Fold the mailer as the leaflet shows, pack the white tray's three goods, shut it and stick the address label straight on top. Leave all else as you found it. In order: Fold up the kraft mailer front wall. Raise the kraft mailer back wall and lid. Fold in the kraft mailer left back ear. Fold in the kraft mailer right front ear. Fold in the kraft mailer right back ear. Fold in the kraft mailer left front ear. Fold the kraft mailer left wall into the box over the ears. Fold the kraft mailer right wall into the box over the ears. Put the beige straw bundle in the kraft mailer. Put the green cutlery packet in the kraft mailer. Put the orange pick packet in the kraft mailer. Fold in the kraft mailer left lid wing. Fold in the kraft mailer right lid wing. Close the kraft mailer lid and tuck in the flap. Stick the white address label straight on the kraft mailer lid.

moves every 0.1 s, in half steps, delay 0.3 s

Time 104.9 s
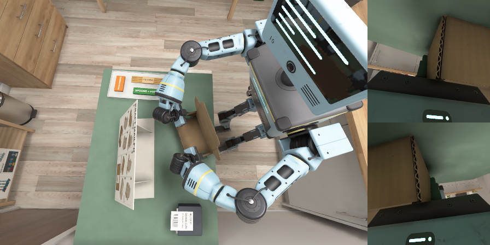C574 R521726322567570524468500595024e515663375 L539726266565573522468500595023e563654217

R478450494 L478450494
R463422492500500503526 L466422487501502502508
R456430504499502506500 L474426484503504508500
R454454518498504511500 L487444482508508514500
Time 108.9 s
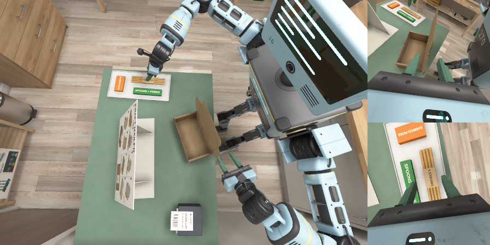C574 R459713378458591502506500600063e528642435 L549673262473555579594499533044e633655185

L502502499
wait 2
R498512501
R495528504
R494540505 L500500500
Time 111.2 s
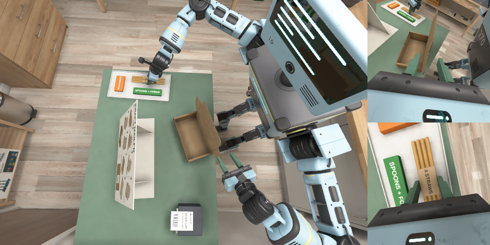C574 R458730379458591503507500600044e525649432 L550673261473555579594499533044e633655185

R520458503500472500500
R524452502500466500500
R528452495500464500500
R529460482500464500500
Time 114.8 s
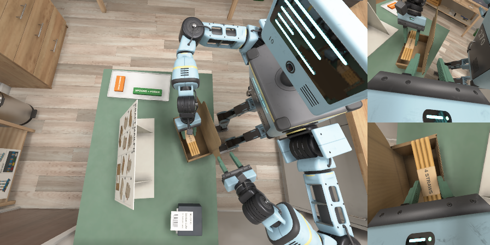C574 R517709289513591460405499468044e515646387 L550673261473555579594499533044e633655185

R504532502
R505546504
R508556504
R508562504e498524494
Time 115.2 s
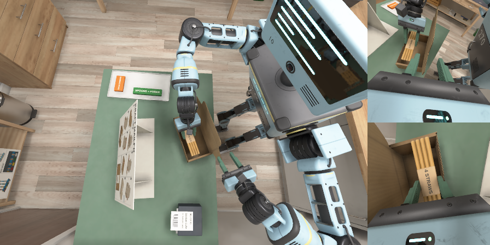C574 R518714289513591460405499468044e514648387 L550673261473555579594499533044e633655185

R507560503
R504548502
R501534502500500500513
R501516502
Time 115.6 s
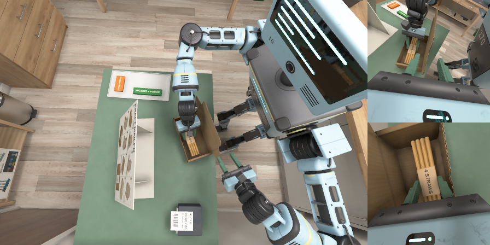C574 R519726290513591460405500468044e514654386 L550673261473555579594499533044e633655185

hold
R500502500
R499496498
R496474498
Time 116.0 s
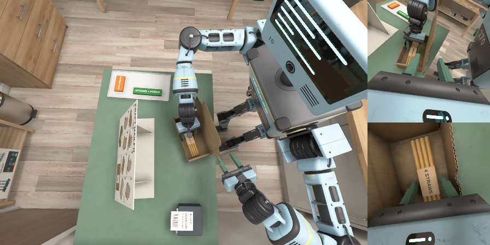C574 R520730290513591460405500468057e514656386 L550673261473555579594499533044e633655185

R493444497
R492418499
R489406498500500500503
R484416504500504500500e505454511
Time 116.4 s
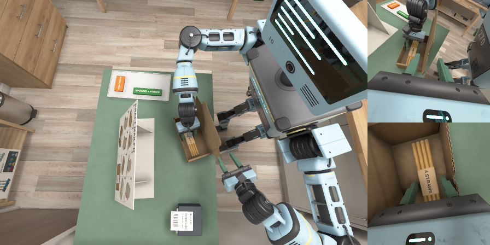C574 R519724290513591460405500468057e514653387 L550673261473555579594498533044e633655185

R478434514500508500500e506460518
R472456523500520500500
R468476531500532500500
R465492537500536500500
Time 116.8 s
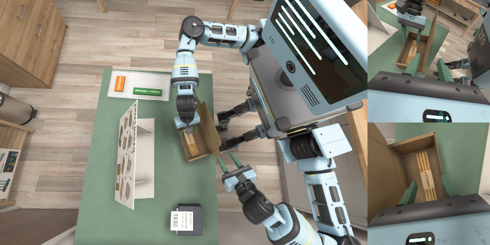C574 R515706291512591459404499471060e515644390 L550673261473555579594499533044e633655185

R462502542500538500500
R461506545500538500500
R463504544500536500500
R461504545500536500500e509484533
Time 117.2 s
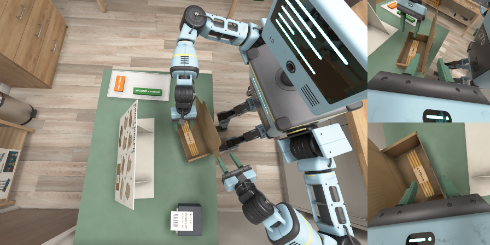C574 R507703299501591458400499497060e516639398 L550673261473555579594498533044e633655185

R461506545500536500500e509484530
R461506545500538500500
R464506546500538500504
R461504545500538500500
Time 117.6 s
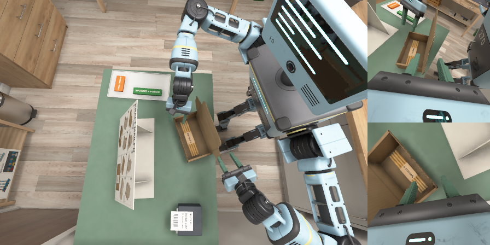C574 R499704309489590459403499525060e518636406 L550673261473555579594499533044e633655185

R461506545500536500500
R462506547500536500500
R462508547500536500500e507492517
R462508547500536500500
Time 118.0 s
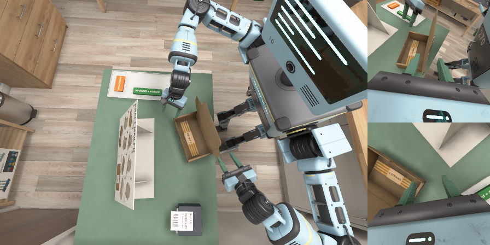C574 R490706319478590464414500551064e519635412 L550673261473555579594499533044e633655185

R464508546500538500500
R463510548502538499500
R462508547500536500500
R462508547500536500500
